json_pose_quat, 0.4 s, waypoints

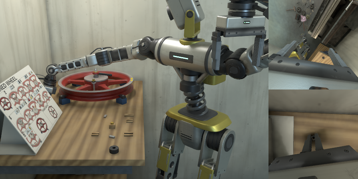R 362 -743 19, 30 -16 -94, -48 -88 0, 12. L 340 350 433, 0 0 -100, 89 -46 0, 110. Base. Camera 1047 701 616, -66 -68 -32, -72 70 -1
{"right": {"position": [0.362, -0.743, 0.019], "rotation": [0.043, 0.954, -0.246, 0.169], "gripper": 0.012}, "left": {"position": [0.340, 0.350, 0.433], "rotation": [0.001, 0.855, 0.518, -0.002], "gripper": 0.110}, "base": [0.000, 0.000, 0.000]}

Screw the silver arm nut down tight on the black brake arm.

{"right": {"position": [0.349, -0.744, 0.070], "rotation": [0.046, 0.951, -0.256, 0.169], "gripper": 0.000}}
